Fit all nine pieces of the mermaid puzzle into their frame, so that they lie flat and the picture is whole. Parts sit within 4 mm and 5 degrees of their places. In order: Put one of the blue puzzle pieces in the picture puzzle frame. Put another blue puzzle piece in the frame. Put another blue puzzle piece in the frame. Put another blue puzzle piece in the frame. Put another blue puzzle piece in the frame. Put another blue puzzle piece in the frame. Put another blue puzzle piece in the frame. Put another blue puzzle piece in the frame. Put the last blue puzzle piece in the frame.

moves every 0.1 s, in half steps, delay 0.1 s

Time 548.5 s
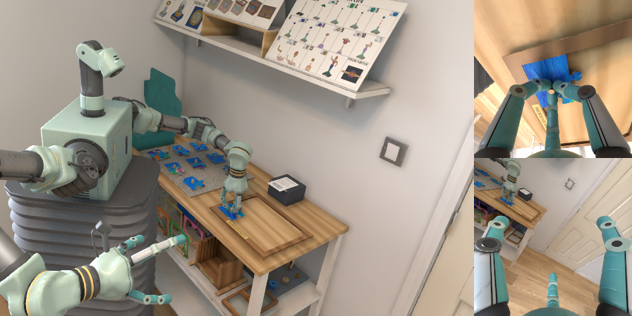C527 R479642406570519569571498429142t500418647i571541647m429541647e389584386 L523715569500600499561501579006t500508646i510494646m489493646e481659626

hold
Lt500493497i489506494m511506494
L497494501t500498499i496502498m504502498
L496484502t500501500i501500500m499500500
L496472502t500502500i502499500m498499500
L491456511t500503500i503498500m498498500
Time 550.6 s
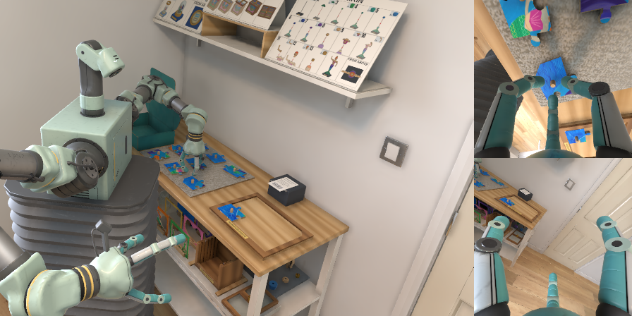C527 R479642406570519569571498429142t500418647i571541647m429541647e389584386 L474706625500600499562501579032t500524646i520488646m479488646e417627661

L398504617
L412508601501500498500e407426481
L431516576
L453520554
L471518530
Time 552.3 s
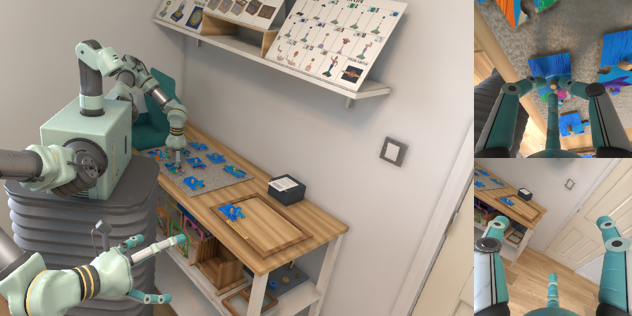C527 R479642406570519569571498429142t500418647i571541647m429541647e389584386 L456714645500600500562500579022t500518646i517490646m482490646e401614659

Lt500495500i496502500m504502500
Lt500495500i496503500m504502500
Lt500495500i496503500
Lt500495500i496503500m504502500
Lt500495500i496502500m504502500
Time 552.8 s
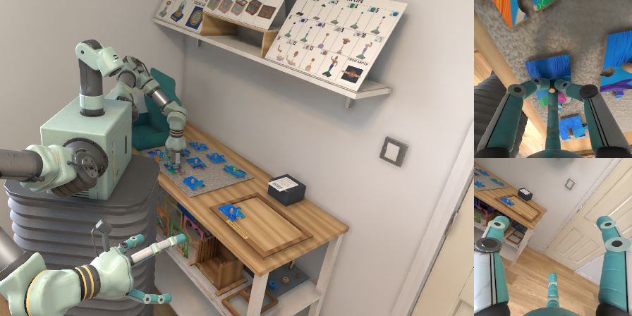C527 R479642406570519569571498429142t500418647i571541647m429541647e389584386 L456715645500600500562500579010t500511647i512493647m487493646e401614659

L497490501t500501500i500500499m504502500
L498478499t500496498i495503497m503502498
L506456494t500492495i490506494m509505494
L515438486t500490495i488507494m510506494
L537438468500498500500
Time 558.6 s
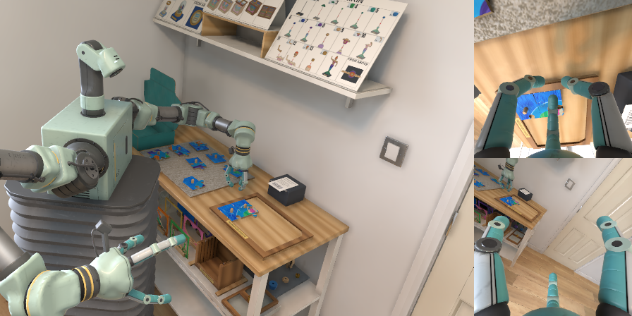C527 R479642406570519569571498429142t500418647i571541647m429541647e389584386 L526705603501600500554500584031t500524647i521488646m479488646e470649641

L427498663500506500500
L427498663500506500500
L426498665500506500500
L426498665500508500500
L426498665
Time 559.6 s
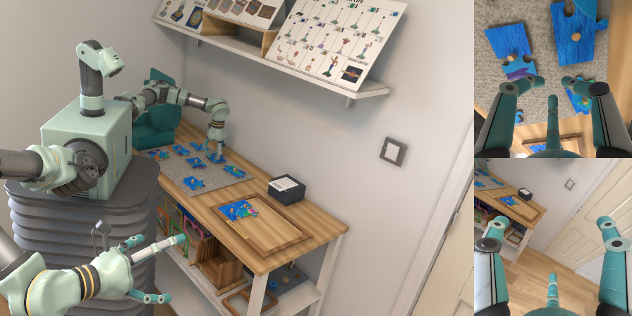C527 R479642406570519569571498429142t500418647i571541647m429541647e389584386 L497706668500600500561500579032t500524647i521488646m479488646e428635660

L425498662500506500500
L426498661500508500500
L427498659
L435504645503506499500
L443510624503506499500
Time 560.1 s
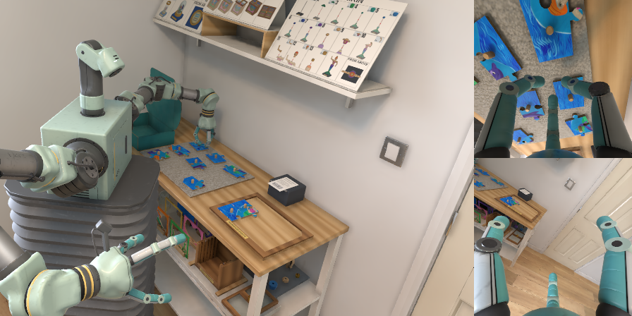C527 R479642406570519569571498429142t500418647i571541647m429541647e389584386 L484706698500600499564501576032t500524647i521488646m479488646e426634661

L456516592
L469520563
L482518536502502501500
L490514517
hold
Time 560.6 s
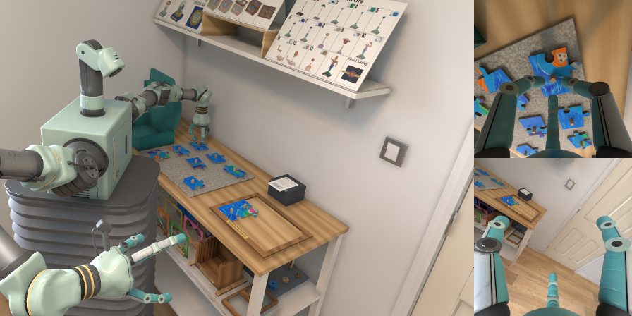C527 R479642406570519569571498429142t500418647i571541647m429541647e389584386 L478710711500600499566500575032t500524647i521488646m479488646e432638659

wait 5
L499496497
hold
hold
hold
L498510496t500496500i497502500m503502500
L498522496t500495500i496502500m504502500
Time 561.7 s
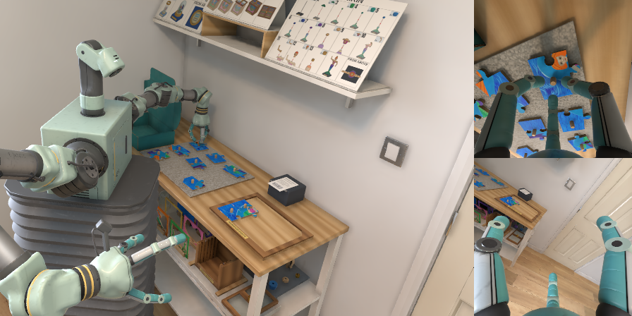C527 R479642406570519569571498429142t500418647i571541647m429541647e389584386 L478710711500600500566500575031t500524647i521488646m479488646e433639659

L498528496502500501500t500495500
L499524497t500495500i496502500m504502500
L498514499t500495500i496502500m504502500
Lt500495500i496502500m504502500
Lt500495500i496502500m504502500
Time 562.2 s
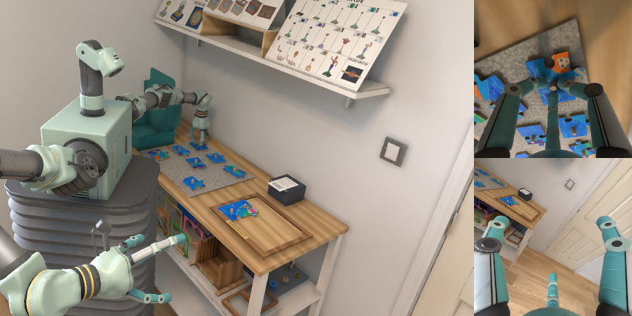C527 R479642406570519569571498429142t500418647i571541647m429541647e389584386 L478715711500600500566500575019t500516647i516491646m484491646e433640659

Lt500495500i496502500m504502500
Lt500495500i496503500m504502500
Lt500497500i496503500m504503500
L498488499t500499500i499501500m500501500
L499476497t500495497i494504496m506504497
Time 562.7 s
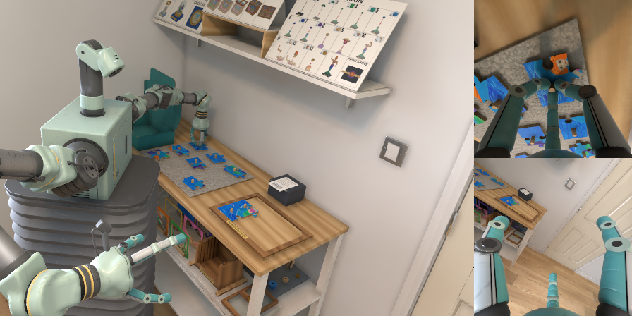C527 R479642406570519569571498429142t500418647i571541647m429541647e389584386 L478715711500600500566500575009t500511647i512493647m489493647e433641659

L503456490500506500500t500490494i488507492m511506493
L509440480500514500500t500487493i485509490m515508490
L522438457500530500500
L536448433500548500500
L554466402498568499500m513508492
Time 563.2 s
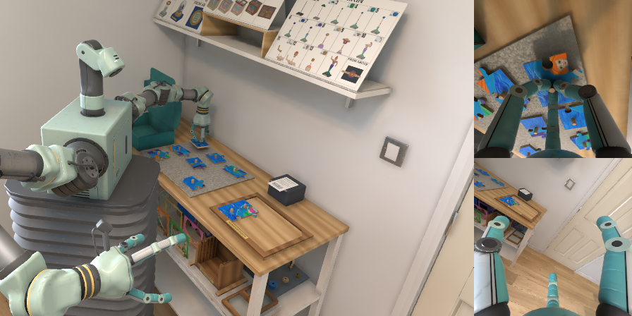C527 R479642406570519569571498429142t500418647i571541647m429541647e389584386 L479708709500600500570500571006t500510646i510494646m490494646e430637660

L568480378498586499500t500492496i490506494m509505495
L578490360498598499500
L584494350498606499500
L586496346500610500500
L585496344500610500500
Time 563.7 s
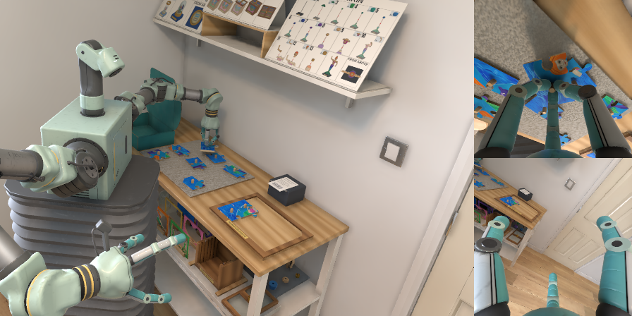C527 R479642406570519569571498429142t500418647i571541647m429541647e389584386 L494704684500600500598500518007t500510646i511493646m490494646e429635660

L584496345500610500500
L586496346498610499500e574524480
L586496346498608499500e584522474
L586496346498608499500i490507494e592522468
L586496346498608499500e601520461
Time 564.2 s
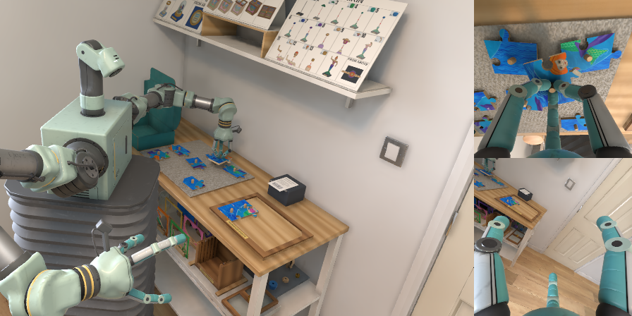C527 R479642406570519569571498429142t500418647i571541647m429541647e389584386 L509704658500600500589500454007t500510646i511493646m490494646e439639658

L586496346500610500500
L586496346500610500500
L586494346500610500500
L586494346498610499500
L585496348498610499500
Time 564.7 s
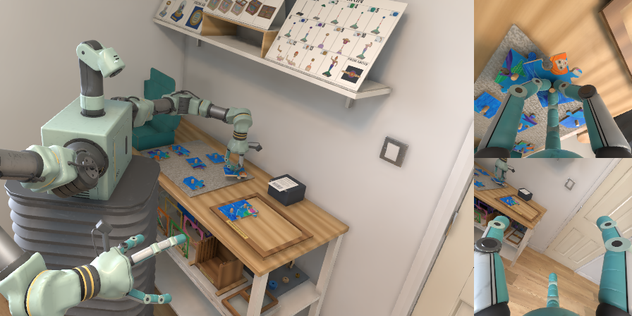C527 R479642406570519569571498429142t500418647i571541647m429541647e389584386 L528704626500600500529500404007t500510646i511494646m490494646e463642647

L587496349499608497500
L585496353499606497500
L575496366501596498500
L565500383501584498500
L548508412500564500500
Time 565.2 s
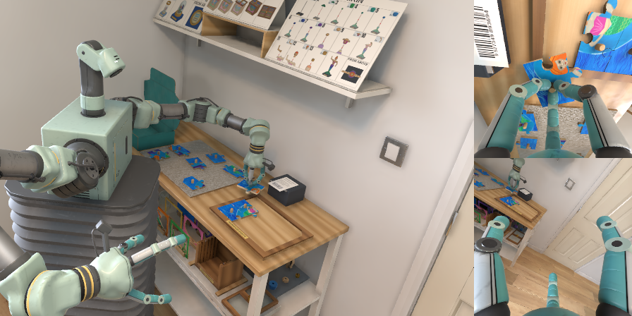C527 R479642406570519569571498429142t500418647i571541647m429541647e389584386 L543704601500600500467500406007t500510646i511494646m490494646e480642633

L532518440498546499500
L519528467498526499500
L506536485
L500534496
L497526501
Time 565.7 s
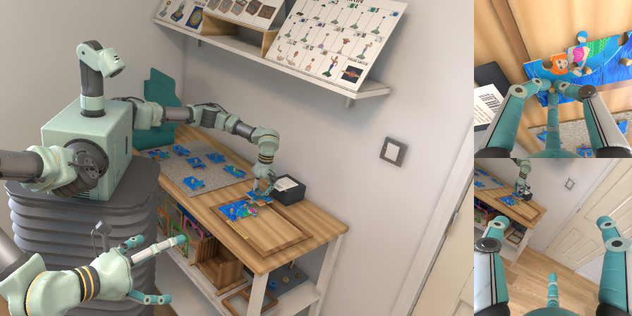C527 R479642406570519569571498429142t500418647i571541647m429541647e389584387 L550708588500600499439500420007t500510646i511494646m490494646e488643623

L499514502
hold
hold
hold
L497498501
hold
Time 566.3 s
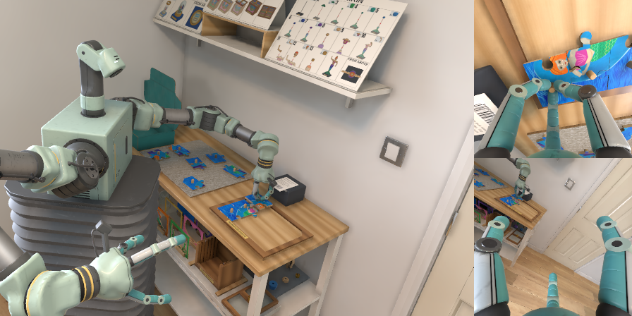C527 R479642406570519569571498429142t500418647i571541647m429541647e389584387 L550711588500600499439500420007t500510646i511494646m490494646e488645622

L496498502
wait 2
L496502502500502500500
L495504501
L495510501497502501500
L496514500
L497516501
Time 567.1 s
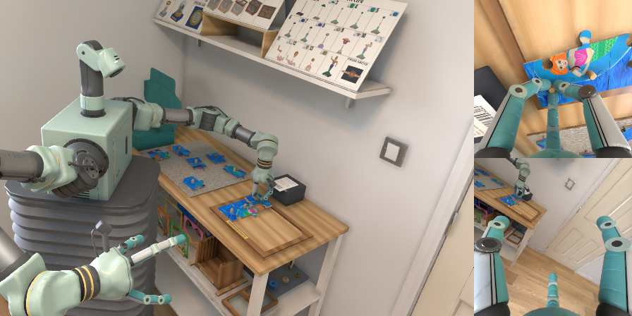C527 R479642406570519569571498429142t500418647i571541647m429541647e389584386 L550712588500600499439499421007t500510646i511494646m490494646e488645623

L499514502500500500500
L499510502
hold
Li489507494m510505495
Li490507494m510504495
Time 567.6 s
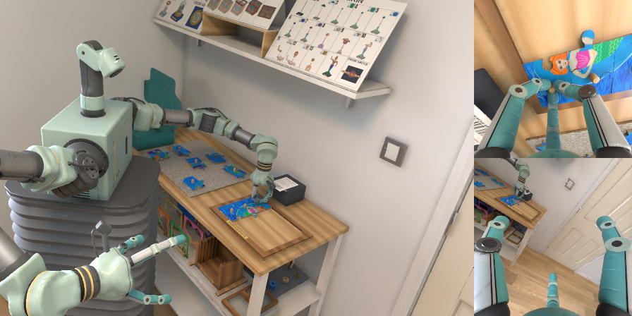C527 R479642406570519569571498429142t500418647i571541647m429541647e389584386 L550715588500600499439499421007t500510646i511494646m490494646e488647622

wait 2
L499498502t500496498i495504497m505502497
L499494502t500501500i499500500m500501500
L499486502t500502500i501499500m499499500
L498474503500498500500t500503500i502499500m498499500
L492454514500496500500t500503500i503498500m497498500
L486442529500494500500t500508500i507496500m493496500
L476446558500488500500t500510500i508496500m492496500
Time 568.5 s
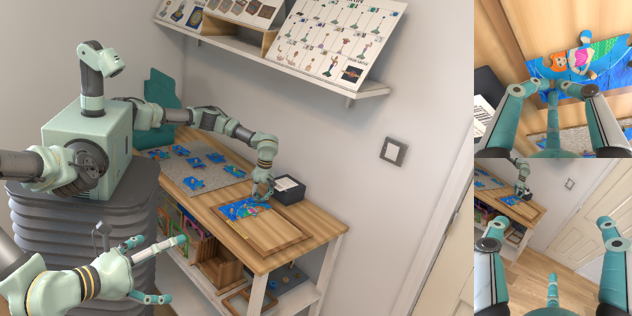C527 R479642406570519569571498429142t500418647i571541647m429541647e389584386 L549710590500600499440499420016t500515647i515491647m486492646e487644624

L465460588500480500500e455486557
L451478624500472500500t500505500m496498500
L443490652500466500500
L434496670500462500500
L432498678500460500500
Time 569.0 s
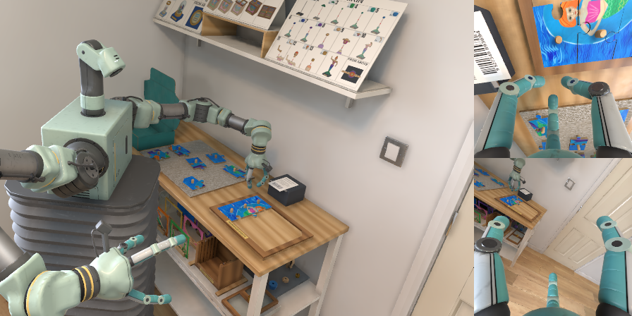C527 R479642406570519569571498429142t500418647i571541647m429541647e389584386 L542705608500600499452499412031t500524647i521488647m479488646e479641634

L429500679500458500500
L430502677502460501500
L438506660502462501500
L445510639502468501500
L458516605502476501500
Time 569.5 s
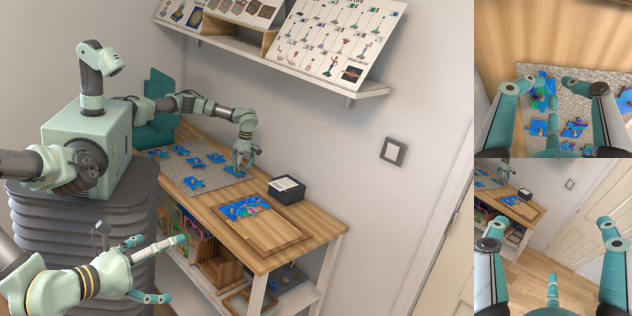C527 R479642406570519569571498429142t500418647i571541647m429541647e389584386 L530706641500600499477499403032t500524647i521488647m479488646e461640648

L470520573500484500500
L482518543
L491514520
L496506507501498498500
hold
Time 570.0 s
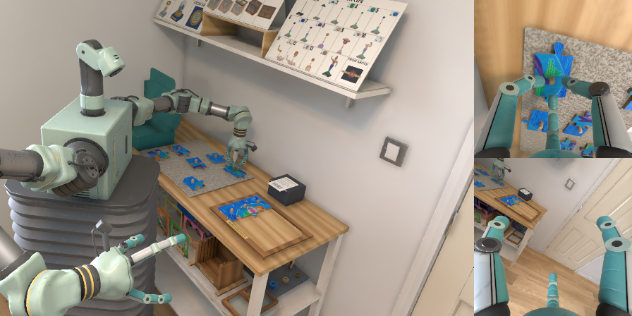C527 R479642406570519569571498429142t500418647i571541647m429541647e389584386 L525710653500600499485499401032t500524647i521488647m479488646e456640651

L497498501
hold
hold
L498512499502500501500t500495500i496502500m504502500
L498526499
L498532499t500495500i496502500
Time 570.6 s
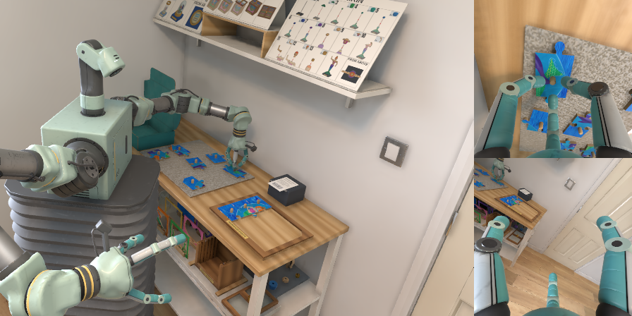C527 R479642406570519569571498429142t500418647i571541647m429541647e389584386 L525711653500600500486500401026t500521647i519489647m481489646e455641651

L498528499t500495500i496503500m504502500
L498518499t500495500i496503500m504502500
Lt500495500i496503500
Lt500495500i495502500m504502500
Lt500495500i495502500m504502500
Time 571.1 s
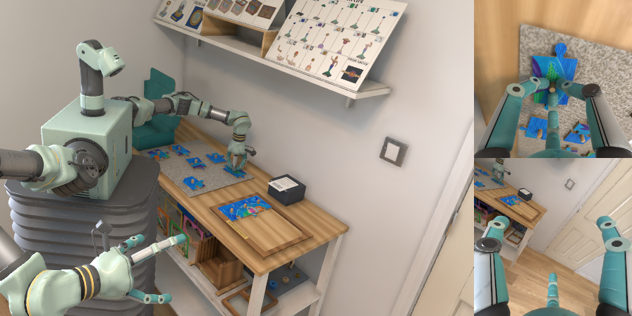C527 R479642406570519569571498429142t500418647i571541647m429541647e389584386 L525715653500600500486500401014t500514647i514493647m486492646e456643651

Lt500495500i495502500m504502500
L497496501t500500499i499500500m504502500
L497488501t500498499i498501499m500501500
L497478501t500494497i493505496m506504497
L501456491t500489495i487508492m511506493
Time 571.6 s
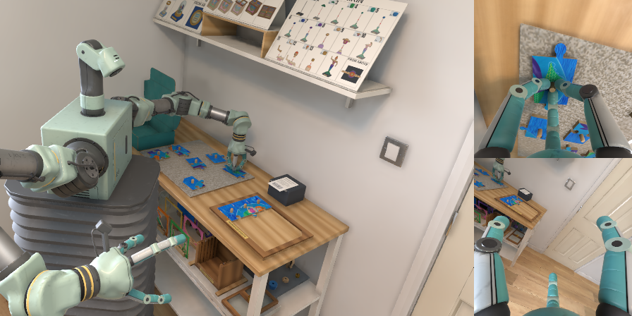C527 R479642406570519569571498429142t500418647i571541647m429541647e389584386 L525715653500600500486500401009t500512647i511493647m489493647e456643651

L501440478t500487493i483510489m515508490
L504436449500502500500i484510490
L506446421500504500500t500488494
L511464384500506500500t500492497i489507494m509505495
L514480356500508500500t500492496
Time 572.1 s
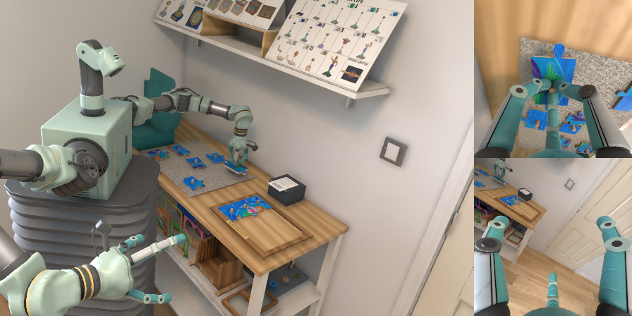C527 R479642406570519569571498429142t500418647i571541647m429541647e389584386 L526705646500600500485500401006t500510646i510494647m490494646e456639651

L516492336500508500500
L516496324500508500500
L516496320500508500500
L517496318498508499500
L517496318498510499500
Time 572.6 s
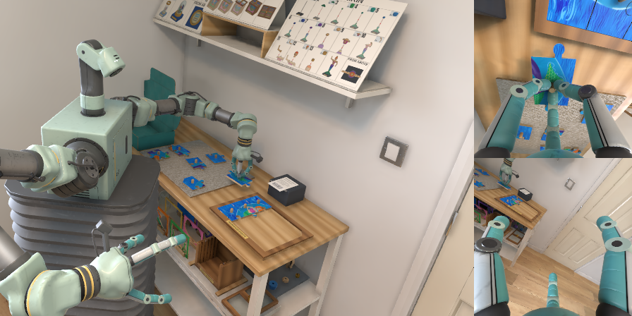C527 R479642406570519569571498429142t500418647i571541647m429541647e389584386 L530704614500600501480501402007t500510646i510493647m490494646e465640646

L517496318497510501500e588524419
L519496319497510501500
L518496321497508501500
L518496321498508499500
L516496324498508499500
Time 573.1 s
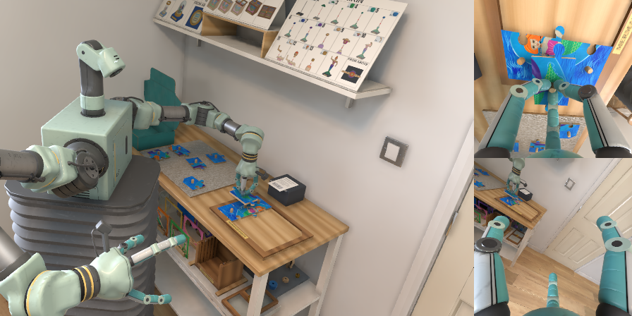C527 R479642406570519569571498429142t500418647i571541647m429541647e389584386 L534704580500600500474500403007t500510646i510493647m490494646e481644631

L514498340500508500500
L510502363500508500500
L509510397
L506518430e527522437
L502528460
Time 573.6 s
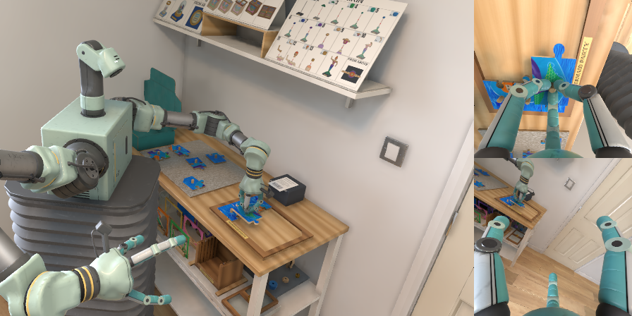C527 R479642406570519569571498429142t500418647i571541647m429541647e389584387 L537705551500600500469500405007t500510646i510493647m490494646e496646608

L498536483
L499534495t500492496i489508493m510505495
L498524499
L499514502
hold
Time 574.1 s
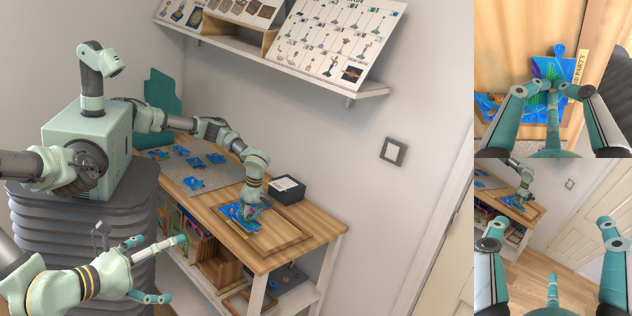C527 R479642406570519569571498429142t500418647i571541647m429541647e389584387 L537711548500600500469500405007t500510646i510494647m490494646e496650606

hold
hold
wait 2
L498500499499502497500
L498502496
L498508496
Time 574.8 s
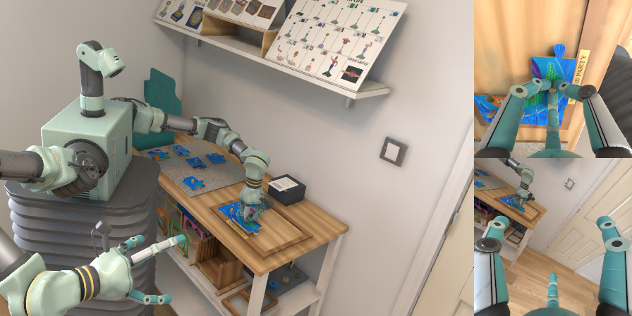C527 R479642406570519569571498429142t500418647i571541647m429541647e389584387 L538711548500600500469500405007t500510646i510494647m490494646e496651606

L498514499498502499500
L497516501
L497514501
L497508501
hold
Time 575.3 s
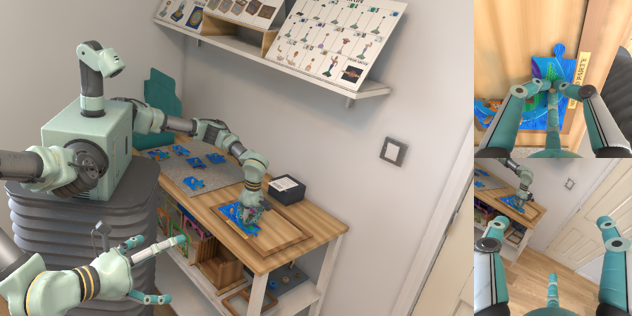C527 R479642406570519569571498429142t500418647i571541647m429541647e389584387 L537714548501600499468499405007t500510646i510494647m490494646e496653606

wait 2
Lt500494497i491506495m508504496
L498494503t500498499i497502498m503501498
L498486503t500501500i501500500m499500500
L495472504t500502500i502499500m498499500
L490456510t500503500i503499500m497498500
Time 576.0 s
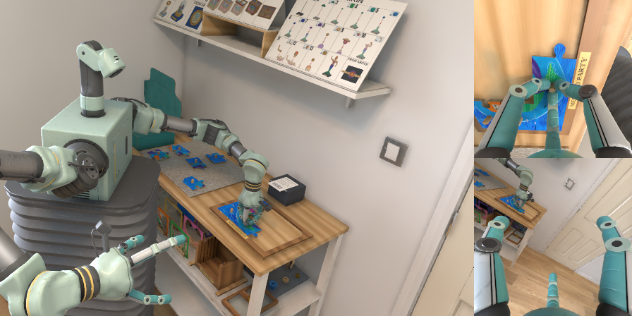C527 R479642406570519569571498429142t500418647i571541647m429541647e389584387 L537713548501600499468499405010t500512647i512493647m488493646e496652606

L480444523t500504500i503498500m496498500
L462450545500496500500t500511500i508495500m491495500
L443462571500492500500t500510500m493496501
L420480599500488500500e439500601
L402490619500486500500m498499500
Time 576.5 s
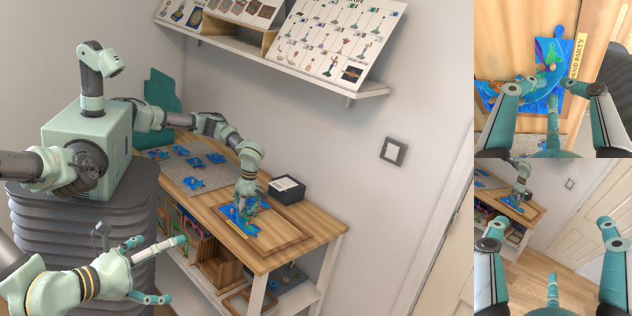C527 R479642406570519569571498429142t500418647i571541647m429541647e389584387 L530705556501600499471499404030t500523647i520488647m480488647e491648617

L388496634499484502500i501500500
L382498640499484502500
L380498644501484503500
L380498644501484503500
L380498644502484501500
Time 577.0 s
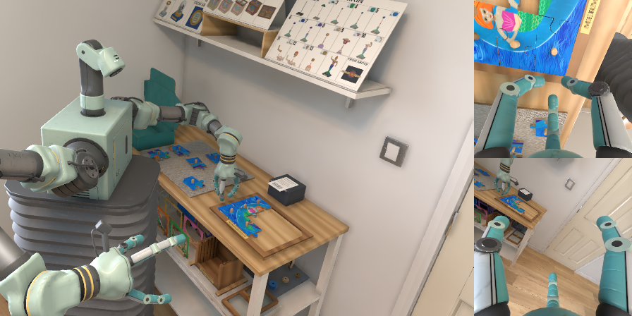C527 R479642406570519569571498429142t500418647i571541647m429541647e389584386 L509705582501600499481499402031t500524647i521488647m480488646e469647641

L380500644502484501500
L380498641500482500500
L380498641499482502500
L379498643499482502500
L380498644501484503500
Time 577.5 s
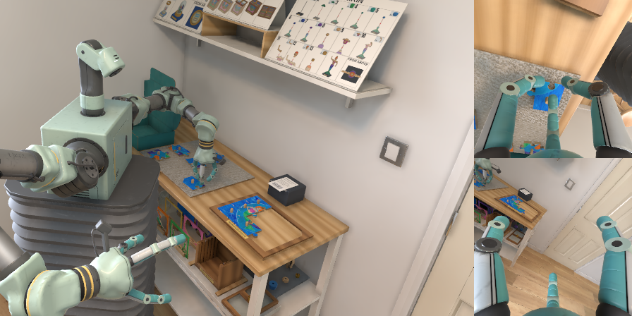C527 R479642406570519569571498429142t500418647i571541647m429541647e389584386 L489706606501600499491499400031t500524647i521488647m480488646e443641656

L380498644502484501500
L381498642502484501500
L381498642502484501500
L381496642500484500500e346418478
L381496642500484500500
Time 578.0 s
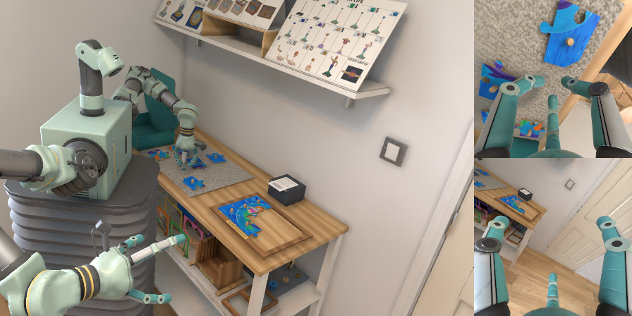C527 R479642406570519569571498429142t500418647i571541647m429541647e389584386 L466706633500600499501499400031t500524647i521488647m480488646e409624661

L381496642500482500500
L380498641500482500500
L382500640502482501500e410460464
L392506627502486501500e427476470
L407510610502488501500
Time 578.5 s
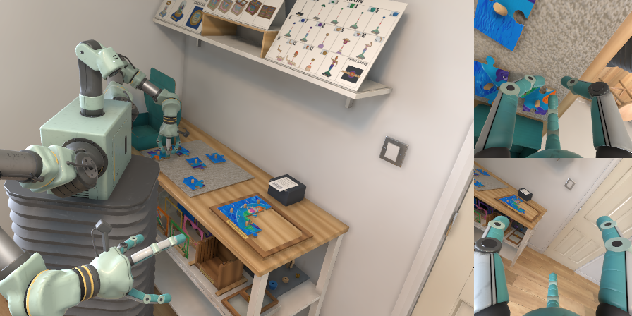C527 R479642406570519569571498429142t500418647i571541647m429541647e389584386 L444706660500600499513499401031t500524647i521488647m480488646e385611655

L430518582500490500500
L451520557
L472520532
L487514515
hold
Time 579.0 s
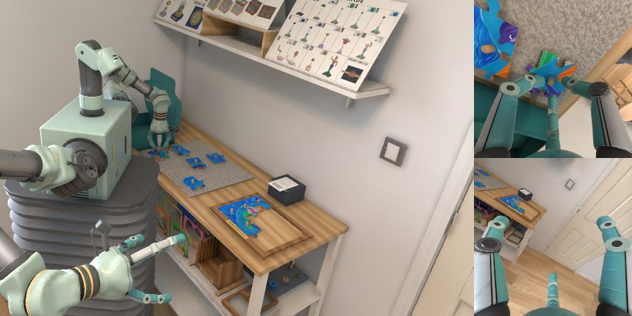C527 R478642406570519569571498429142t500418647i571541647m429541647e389584386 L432709674500600499518499402031t500524647i521488647m480488646e379611652

hold
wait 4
L501498498
hold
hold
hold
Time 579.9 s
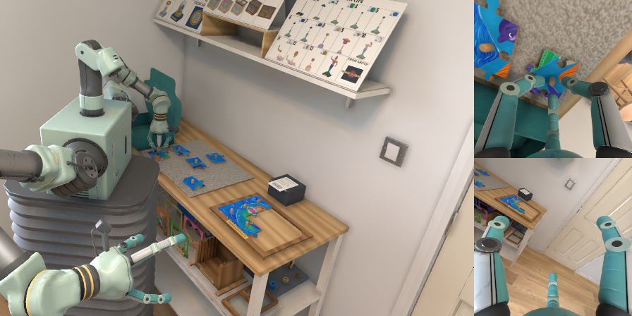C527 R479642406570519569571498429142t500418647i571541647m429541647e389584386 L432710674500600499518499402031t500524647i521488647m480488646e379611652

L500512500502500501500t500496500i495503500m503502500
L499524502t500495500m504502500
L499530502t500495500i495503500m504502500
L499526502t500495500i494503499m504502500
L497518501t500495500i495503499m504503500
Lt500495500i495503500m504503500
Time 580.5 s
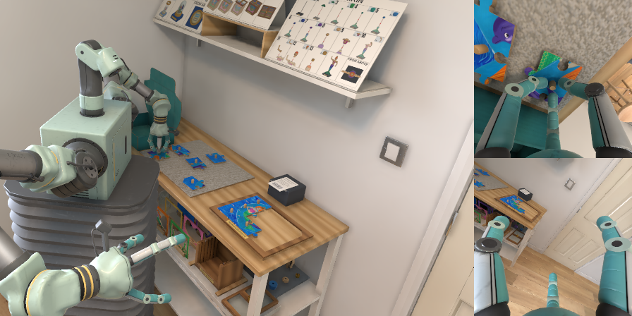C527 R479642406570519569571498429142t500418647i571541647m429541647e389584386 L432714674500600500518500402020t500518647i515491647m484490646e381613653

Lt500495500i496502500m504503500
L498498499501500498500t500495500i496502500m504502500
Lt500495500i499500500m504502500
Lt500500499m505503500
L500490500t500495497i493504496m505503497
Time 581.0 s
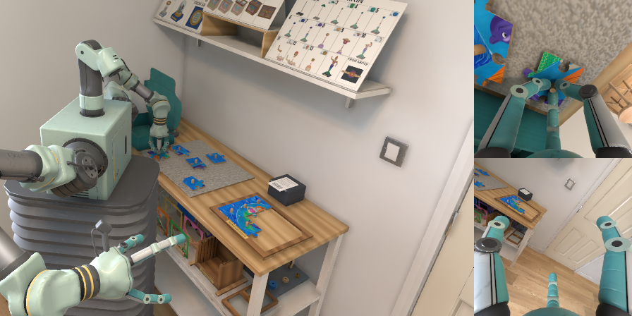C527 R479642406570519569571498429142t500418647i571541647m429541647e389584386 L432715674500600500518500402009t500512647i511493647m488493647e381613653

L500478500500498500500t500491495i487508493m510506493
L507456492500494500500
L514440483500488500500e487480490
L535438463500474500500e496486495
L559448442500458500500
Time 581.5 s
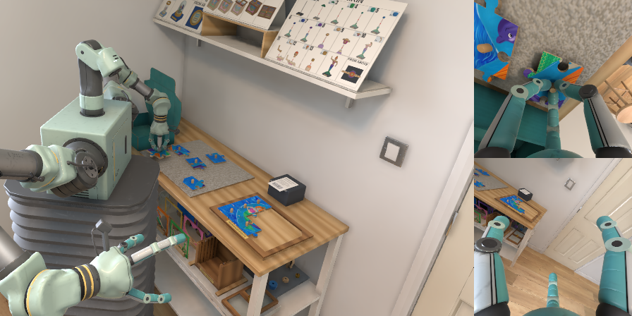C527 R479642406570519569571498429142t500418647i571541647m429541647e389584386 L433711674500600500520500402007t500511646i510494647m489494646e380611652

L586466415500438500500
L606482395500424500500
L622492381500414500500t500491496i488508493m511505494e587548536
L628496373500406500500t500490495i487509492m512506493e604560539
L631498368498404499500t500489494i486510490m514507492e624572537
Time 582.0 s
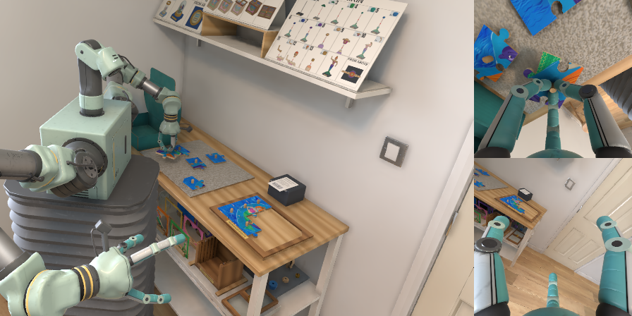C527 R478642406570519569571498429142t500418647i571541647m429541647e389584386 L449704658500600501555501416007t500511646i510494647m489494646e387613656

L631496368499402497500t500488494i485510490e637576530
L631496368499402497500
L631496368499402497500t500489494
L631496368500402500500
L632496366500402500500
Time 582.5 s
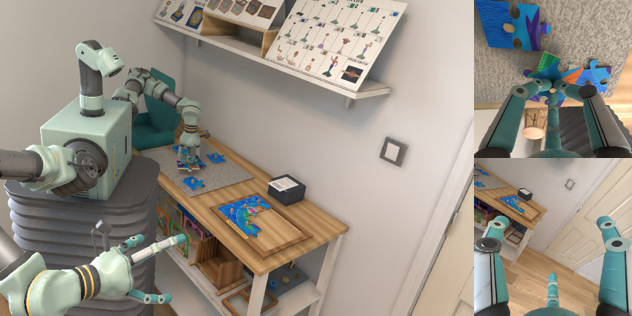C527 R479642406570519569571498429142t500418647i571541647m429541647e389584386 L474704634500600500594500465006t500511646i509494647m490494646e412627661

L632496366500402500500
L632496366498402499500e684562445
L632496366499402497500
L630496367499402497500
L630496367500402500500
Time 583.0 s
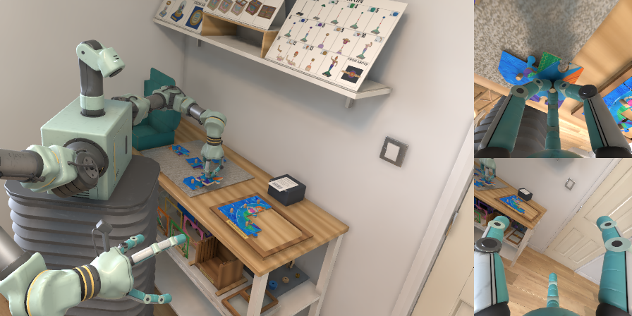C527 R479642406570519569571498429142t500418647i571541647m429541647e389584386 L500704609500600500596500528006t500510646i509494647m490494646e447640655

L630496367500402500500
L632496366500402500500
L631496368500402500500
L630498367498404499500
L627496372499406497500
